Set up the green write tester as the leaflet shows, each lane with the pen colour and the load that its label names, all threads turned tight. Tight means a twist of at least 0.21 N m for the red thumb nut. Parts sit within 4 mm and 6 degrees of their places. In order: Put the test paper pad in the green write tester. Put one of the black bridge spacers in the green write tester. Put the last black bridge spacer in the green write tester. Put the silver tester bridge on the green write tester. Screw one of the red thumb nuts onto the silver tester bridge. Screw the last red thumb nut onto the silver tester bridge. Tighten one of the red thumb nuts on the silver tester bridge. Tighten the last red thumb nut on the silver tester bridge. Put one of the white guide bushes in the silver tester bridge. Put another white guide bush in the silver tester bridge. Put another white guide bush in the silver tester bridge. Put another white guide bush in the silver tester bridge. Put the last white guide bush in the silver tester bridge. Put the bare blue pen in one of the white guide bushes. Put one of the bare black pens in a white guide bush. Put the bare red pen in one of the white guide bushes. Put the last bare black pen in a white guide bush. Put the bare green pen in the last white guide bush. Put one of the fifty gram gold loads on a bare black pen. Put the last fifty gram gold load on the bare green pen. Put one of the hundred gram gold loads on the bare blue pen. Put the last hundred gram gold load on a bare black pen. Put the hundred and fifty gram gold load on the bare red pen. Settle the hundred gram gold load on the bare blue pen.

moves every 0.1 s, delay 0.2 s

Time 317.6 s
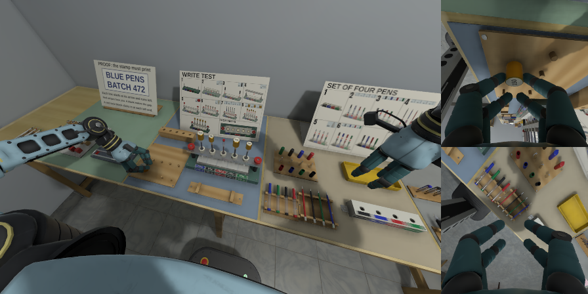C550 R590576295500600500582500558030t519477631i519523631m481524631r481477631e624529227 L421631333549587492516500599022t518519631i519480631m481492628r481508628e379554268 E515550

L500472499
L501457499
L502443499
L505435499
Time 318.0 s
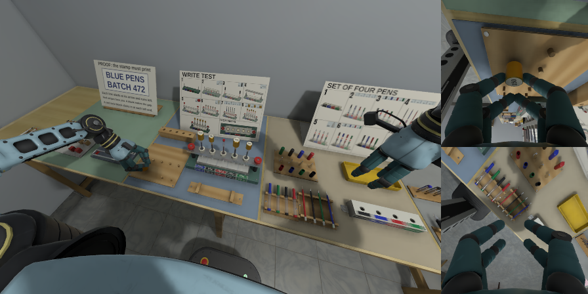C550 R590576295500600500582500558030t519477631i519523631m481524631r481477631e624529226 L421627333549587492516500599022t518518631i519480631m481494627r481506627e379553266 E515550

L513435500
L525439500
L539447501
L552458502
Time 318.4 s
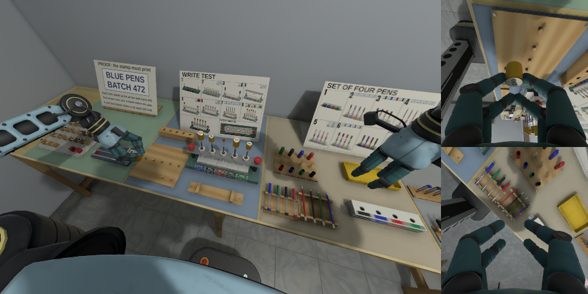C550 R590576295500600500582500558030t519477631i519523631m481524631r481477631e624529227 L422608333549587493516499599022t518518631i519480631m481494627r481506627e378552263 E515550

L560468502
L565476502
L566480502
Re500500501 L567482502e517491539
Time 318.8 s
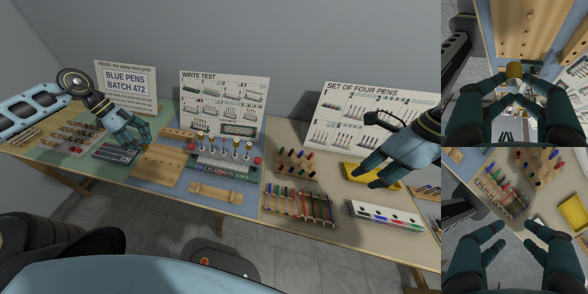C550 R590576295500600500582500558030t519477631i519523631m481524631r481477631e624529227 L437593334549587493516500599022t518518631i519480631m481494627r481506627e379551268 E515550

L567482503
L567482503
L566482503
L566482502
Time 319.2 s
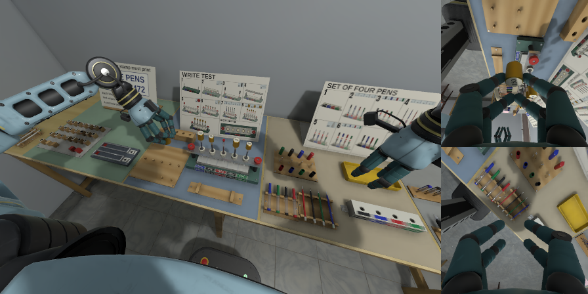C550 R589577295500600500582500558030t519477631i519523631m481524631r481477631e624529227 L459587335549587492516500599022t518518631i519480631m481494627r481506627e384549281 E515550

L567482503
L567483503e541485539
L566487503e544484536
L563494502
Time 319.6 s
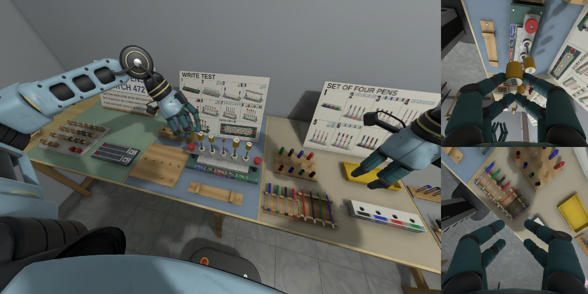C550 R589577295500600500582500558030t519477631i519523631m481524631r481477631e624530226 L481582337549587492516500599022t518518631i519480631m481494627r481506627e394545295 E515550

L552503502
L534512501
L516514500
L505511500
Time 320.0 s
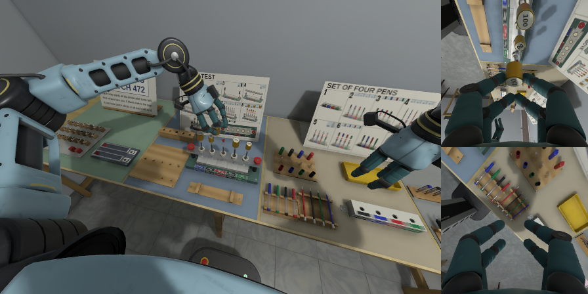C550 R589577294500600500582500558030t519477631i519523631m481524631r481477631e624529226 L501579338549587492516500599022t518518631i519480631m481494627r481506627e408541306 E515550

hold
L499501500
hold
hold
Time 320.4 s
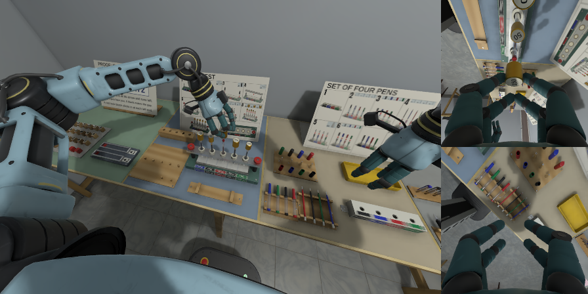C550 R589577294500600500582500558030t519477631i519523631m481524631r481477631e624530226 L506583338549587492516500599022t518518631i519480631m481494627r481506627e411542308 E515550

hold
hold
L498499499
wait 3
L499506499499500499500t500488496i500519493m500504498r500496498
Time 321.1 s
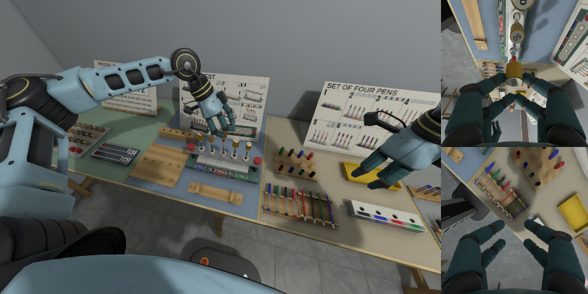C550 R589577294500600500582500558030t519477631i519523631m481524631r481477631e624530226 L506583339549587492516500599022t518518631i519480631m481494627r481506627e411542307 E515550

L500512499499500498500t500490497i500516495m500502499r500498500
L500517499t500491497i500515495m500500499r500499500
L500517499t500492498i500513496m500499500r500501500
L500518499t500493498m500499500r500501500
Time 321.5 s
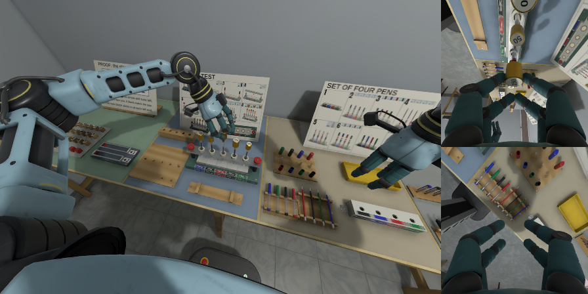C550 R589577294500600500582500558030t519477631i519523631m481524631r481477631e624530226 L506585339550586491516500599022t518518631i519480631m481494628r481507628e410543307 E515550

L500518499i500512496m500499500r500502500
L501513500m500499501
L502507500t500493498i500511497m500499501r500502501
Lm500499501
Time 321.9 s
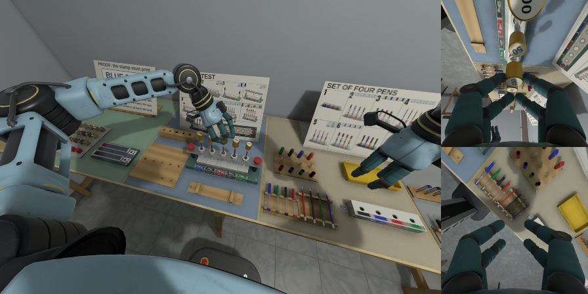C550 R589577294500600500582500558030t519477631i519523631m481524631r481477631e624530226 L506592339551586491516500599023t518519631i519480631m481492628r481508628e410545308 E515550

Lt500494498m500499500
L497500500
L494500501
Li500510497
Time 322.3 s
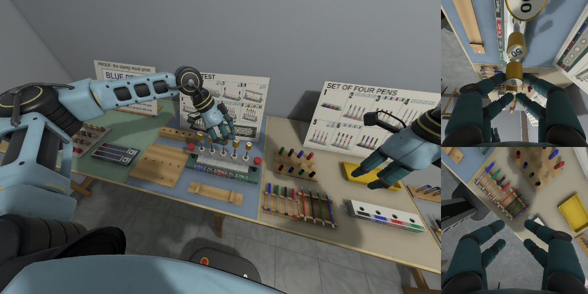C550 R589577295500600500582500558030t519477631i519523631m481524631r481477631e624530227 L507593339551586492516500599023t518519631i519480631m481491629r481510629e411546308 E515550

hold
L500500500
L502500501
L503500502
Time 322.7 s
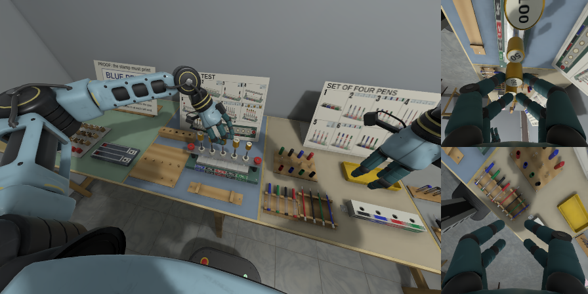C550 R589577295500600500582500558030t519477631i519523631m481524631r481477631e624530226 L505592339551586492516500599023t518519631i519480631m481491628r481510629e410546308 E515550

L502500502
L500500498
L498500494
L498500493
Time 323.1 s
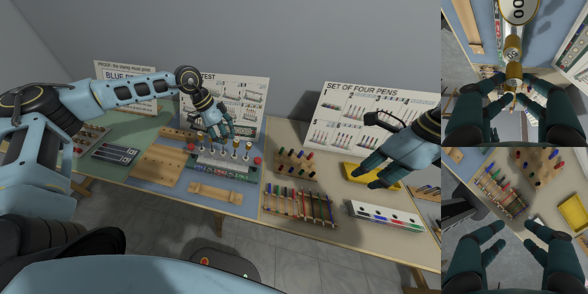C550 R589577295500600500582500558030t519477631i519523631m481524631r481477631e624530226 L506592340551586491516500599023t518519631i519480631m481491628r481510629e411546308 E515550

hold
hold
hold
hold
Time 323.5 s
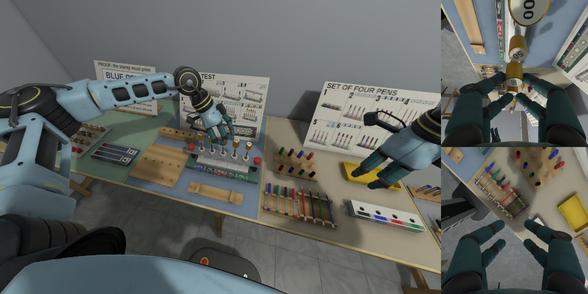C550 R589577295500600500582500558030t519477631i519523631m481524631r481477631e624530226 L506592339551586492516500599023t518519631i519480631m481491628r481510629e410546308 E515550

hold
Lt500496499i500508498
Lt500499500i500503499
Lt500501500i500499500m500499500r500501500
Lt500503500i500497500m500497500r500504500
Lt500505500i500495500m500494501r500506501
Lt500515499i500485499m500481502r500519502
Lt500512500i500489500m500481502r500519502
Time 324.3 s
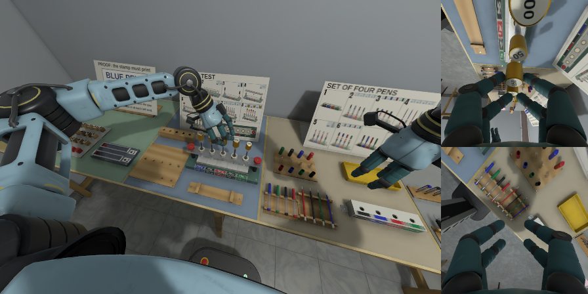C550 R589577295500600500582500558030t519477631i519523631m481524631r481477631e624530226 L506593339551586491516500599028t518521631i519477632m481489628r481512629e410546308 E515550

Lt500507500i500493500m500484502
Li500499500m500491501r500508501
Lr500504500
L499499499
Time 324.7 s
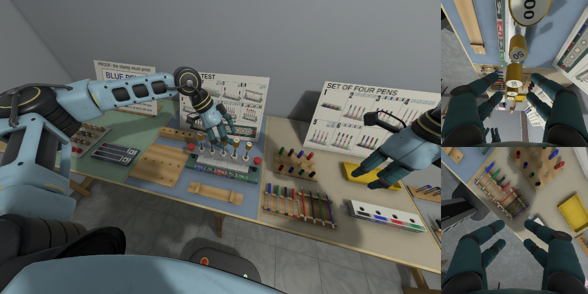C550 R589577294500600500582500558030t519477631i519523631m481524631r481477631e624530226 L506593339551586491516500599050t518533631i519467631m481471631r481530631e410546308 E515550

L499492499
L498483499m500499500r500501500
L494471497
L486462496
L473459492
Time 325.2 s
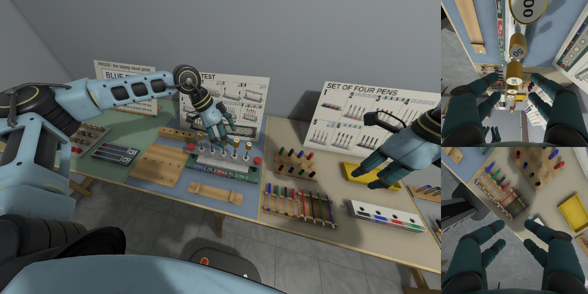C550 R589577294500600500582500558030t519477631i519523631m481524631r481477631e624530226 L506591339551586492516500599050t518533631i519467631m481468631r481532631e410545307 E515550

L460462489e473488479
L449468487e465494472
L443475485500500501500
L440480484
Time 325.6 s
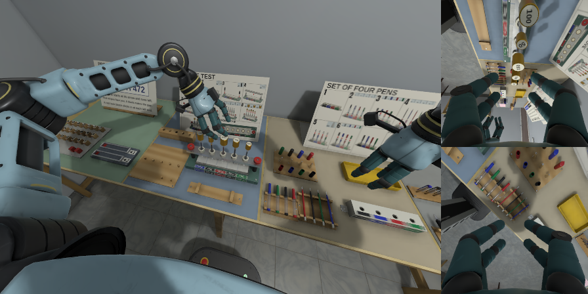C550 R589577294500600500582500558030t519477631i519523631m481524631r481477631e624530226 L498578337551586492516500599050t518533631i519467631m481467631r481533631e404542303 E515550

L439483484
L438484484
L438487484499501502500
L442494485
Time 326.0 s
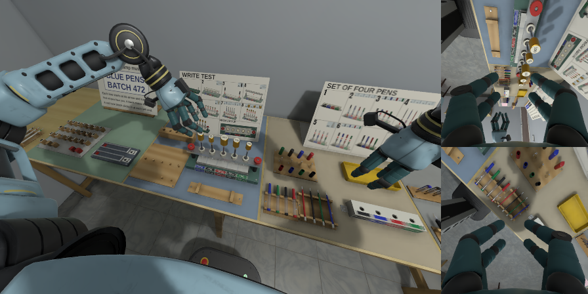C550 R589577295500600500582500557030t519477631i519523631m481524631r481477631e624530226 L480571332551586493515499599050t518533631i519467631m481467631r481533631e392543292 E515550

L449504487
L465513490
L481517494
L493514497
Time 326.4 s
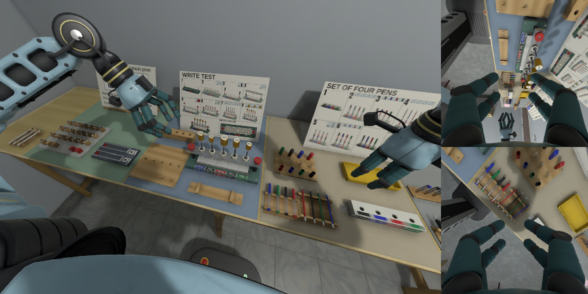C550 R589577295500600500582500557030t519477631i519523631m481524631r481477631e624530227 L461568327550586493515500599050t518533631i519467631m481467631r481533631e384546279 E515550

hold
hold
hold
hold
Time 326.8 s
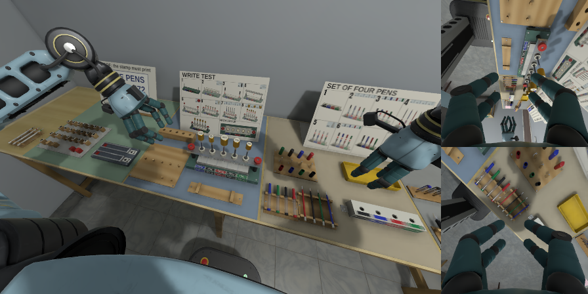C550 R590577295500600500582500557030t519477631i519523631m481524631r481477631e624530227 L456573326550586492516500599050t518533631i519467631m481467631r481533631e382548275 E515550

L500492499t500495500i500505500m500505500r500495500
L502485500
L512482507501499500500t500495500i500505500m500505500r500495500
L525486514t500494500i500506500m500505500r500495500
L539497523500497500500t500494500i500506500m500505500r500495500
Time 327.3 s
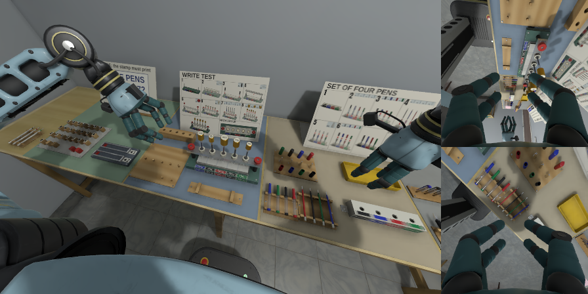C550 R589577295500600500582500558030t519477631i519523631m481524631r481477631e624530227 L456571326549587492516500599044t518530631i519470631m481470631r481530631e382548275 E515550

L547508528500496500500t500494500i500506500m500505500r500495500
L550517530501495500500t500494500i500506500m500505500r500495500e528489538
L550523529501495499500t500494500i500506500m500505500r500495500
L545529526501495499500t500494500i500506500m500505500r500495500
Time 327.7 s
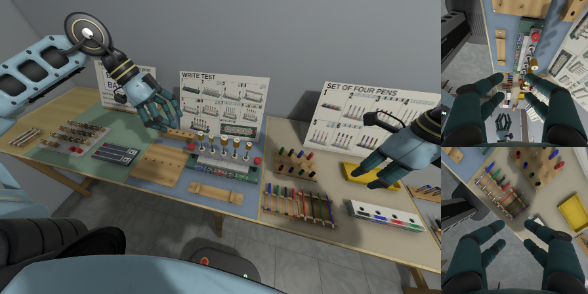C550 R589577295500600500582500558030t519477631i519523631m481524631r481477631e624530227 L466569333549587493514501599031t518523631i519476631m481476631r481525631e387545286 E515550

L537532522501496499500t500494500i500506500m500505500r500495500
L524531515t500494500i500506500m500505500r500495500
L512526508t500494500i500506500m500505500r500495500
L504517502t500494500i500506500m500505500r500495500
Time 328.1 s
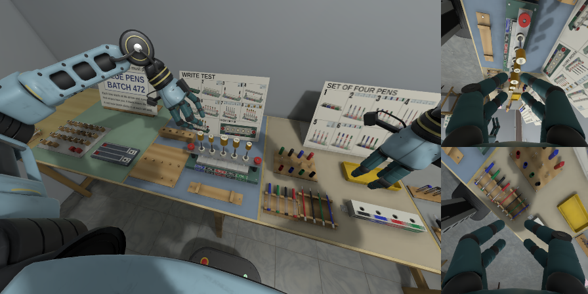C550 R589577295500600500582500558030t519477631i519523631m481524631r481477631e624529226 L481577342549587495509501600017t518516631i519483631m481481631r481519631e396543296 E515550

L500509499501499500500t500494500i500506500m500505500r500495500
Lt500494500i500506500m500505500r500495500
Li500506500m500505500r500495500
Lm500505500r500495500
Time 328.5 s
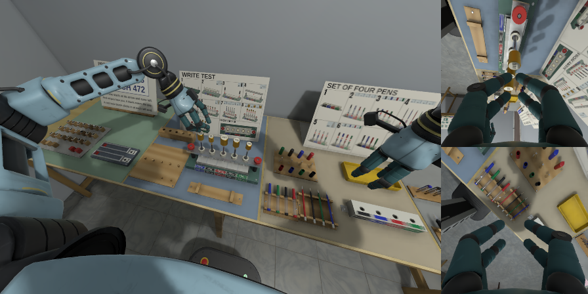C550 R589577294500600500582500558030t519477631i519523631m481524631r481477631e624530226 L485584344550587496508500600002t518508632i519489631m481487631r481513631e398545298 E515550

Li500504499m500505500r500495500
L500502499m500505500r500495500
L500507499t500495498i500508497m500504498r500496498
L501510500r500497498
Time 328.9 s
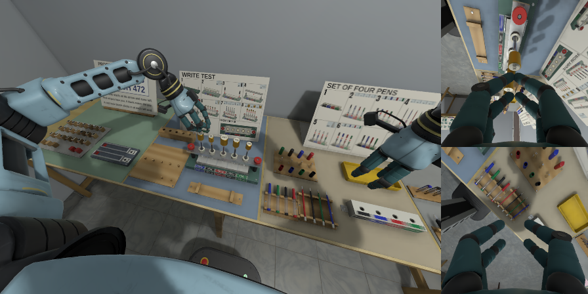C550 R589577295500600500582500557030t519477631i519523631m481524631r481477631e624530226 L485585344550587496507500600000t518506632i519492632m481492631r481508631e398545298 E515550

L500510500t500496498i500507497m500503498
L499507500t500496498i500507497r500497498
L496504501t500495498i500508497m500504499r500496499
L495503501t500494497i500510496m500506497r500494497
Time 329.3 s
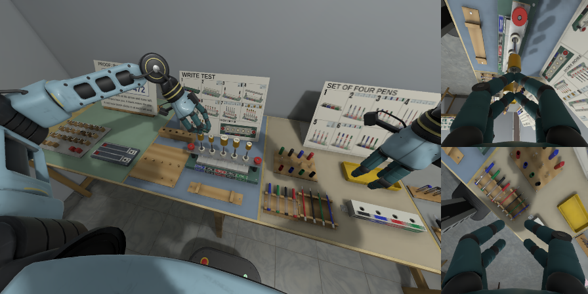C550 R589577295500600500582500558030t519477631i519523631m481524631r481477631e624530226 L485587345550587496507500600000t518505632i519493632m481494631r481507631e398545298 E515550

Lm500507497r500493497
hold
hold
hold
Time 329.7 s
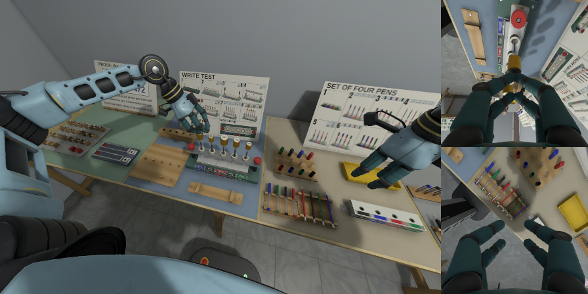C550 R589577295500600500582500557030t519477631i519523631m481524631r481477631e624530227 L484588345550587497507500600000t518506632i519494632m481494631r481506630e397546299 E515550

L501503498
L503503498
L503503498
hold
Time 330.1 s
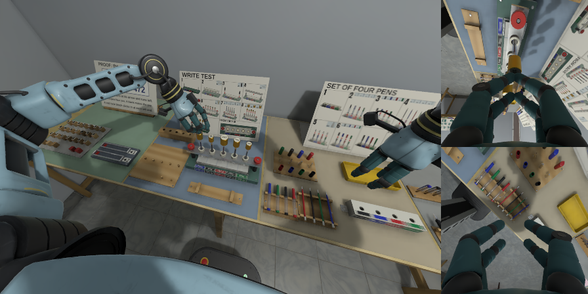C550 R589577295500600500582500558030t519477631i519523631m481524631r481477631e624530227 L484588345550587497507500600000t518506632i519494632m481494631r481506630e397546299 E515550

L497502500
L493502500
L492502501
L495503500
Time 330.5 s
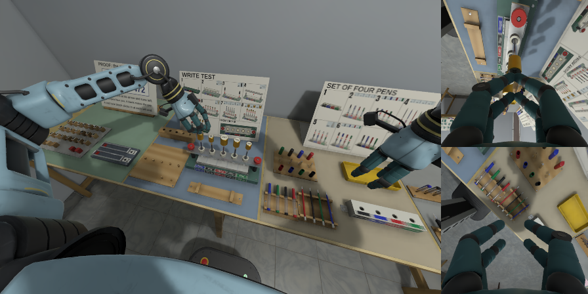C550 R589577295500600500582500558030t519477631i519523631m481524631r481477631e624530227 L484588345549587497507500600000t518506632i519494632m481494631r481506630e398546299 E515550

L500503501
L503503502
L504503503
hold
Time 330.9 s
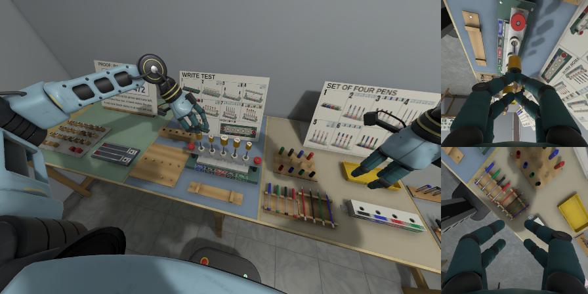C550 R589577295500600500582500558030t519477631i519523631m481524631r481477631e624530227 L483588346550587497507500600000t518506632i519494631m481494631r481506630e397546298 E515550

L500503498
L499503494
L498503493
L499502495
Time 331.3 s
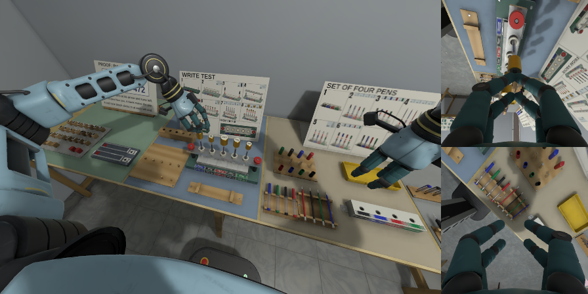C550 R589577295500600500582500558030t519477631i519523631m481524631r481477631e624530227 L484588346549587496507500600000t518506632i519495631m481494631r481506630e398546299 E515550

L499498497
L499493499
L500485499
L500478499
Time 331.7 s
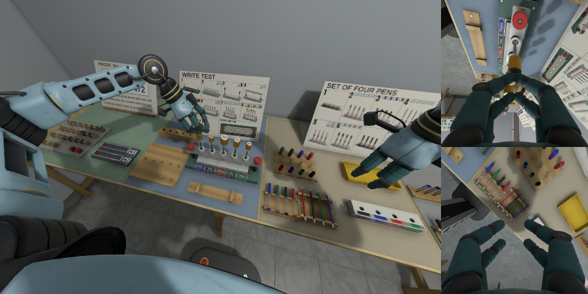C550 R589577295500600500582500558030t519477631i519523631m481524631r481477631e624529227 L483588345549587496507500600000t518506631i519494632m481494631r481506630e397546298 E515550

L500481498
hold
hold
hold
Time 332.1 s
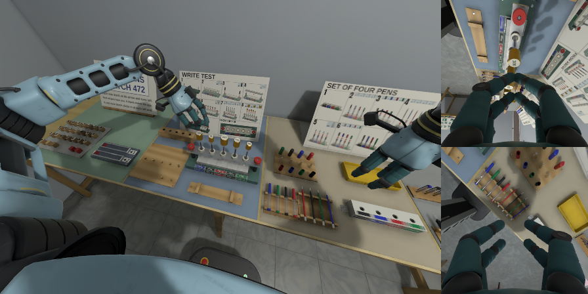C550 R589577295500600500582500558030t519477631i519523631m481524631r481477631e624530226 L484582344550587497507500600000t518506631i519494632m481494631r481506630e397545298 E515550

hold
Lt500495498i500507497m500504498r500496498
L499496499t500498499i500503498m500500499r500500499
L499489499t500511500i500491500m500489501r500511501
L495480496t500524500i500477500m500477501r500522501
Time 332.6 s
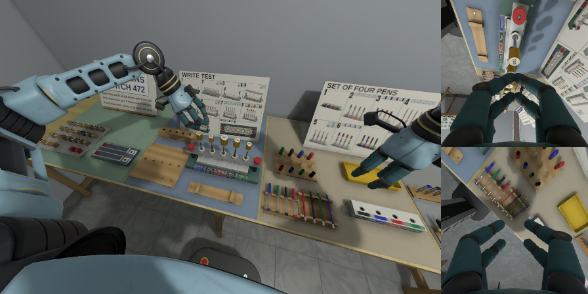C550 R589577295500600500582500558030t519477631i519523631m481524631r481477631e624529226 L484581344550587496507500600000t518506631i519494632m481494631r481507630e397544298 E515550

L487473490t500526500i500474500m500475501r500525501
L475471483i500480499
L464474475
L455479470t500502499i500496499m500496499
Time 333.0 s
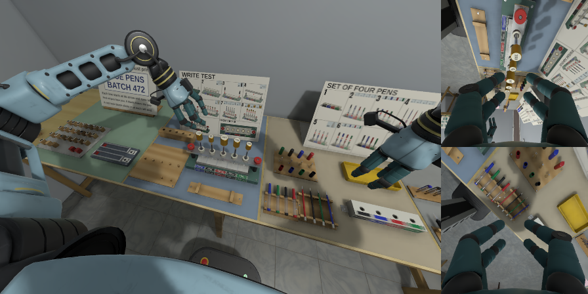C550 R589577294500600500582500558030t519477631i519523631m481524631r481477631e624530226 L481575343550587497507500600039t518529632i519473632m481473632r481527632e397543297 E515550

L450484467
L451491467
L454500469
L465509476
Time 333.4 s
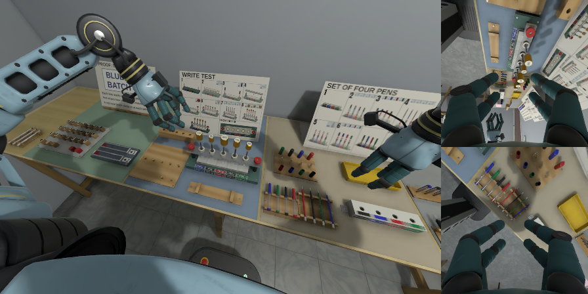C550 R589577295500600500582500557030t519477631i519523631m481524631r481477631e624530226 L467568334550587498507499600050t518533631i519467631m481467631r481533631e388544287 E515550

L478516485
L491515492
L497510497
hold
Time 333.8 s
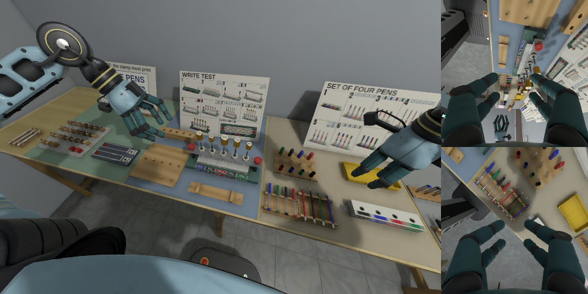C550 R590577295500600500582500558030t519477631i519523631m481524631r481477631e624530227 L456571327550586497507499600050t518533631i519467631m481467631r481533631e381548274 E515550

L500501499500500500500
hold
hold
hold
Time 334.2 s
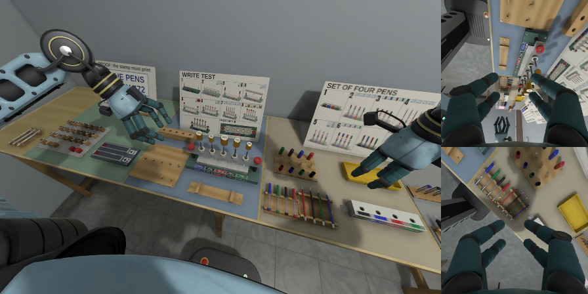C550 R589577295500600500582500558030t519477631i519523631m481524631r481477631e624529227 L456573326550587497507500600050t518533631i519467631m481467631r481533631e381549273 E515550

hold
hold
hold
hold
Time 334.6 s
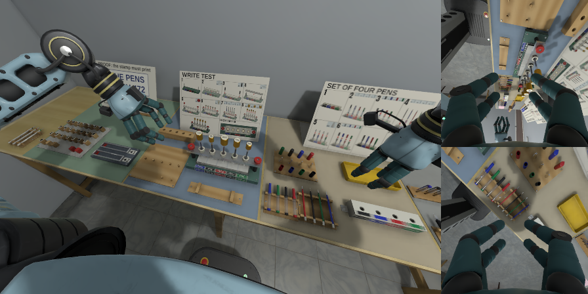C550 R589577295500600500582500558030t519477631i519523631m481524631r481477631e624529227 L456573326550587497507500600050t518533631i519467631m481467631r481533631e381549273 E515550

hold
hold
hold
hold
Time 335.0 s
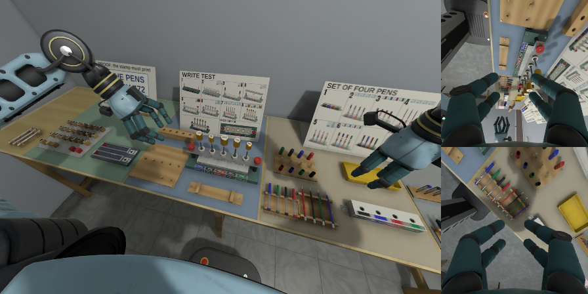C550 R589577295500600500582500558030t519477631i519523631m481524631r481477631e624529227 L456573326550587497507500600050t518533631i519467631m481467631r481533631e381549273 E515550

done
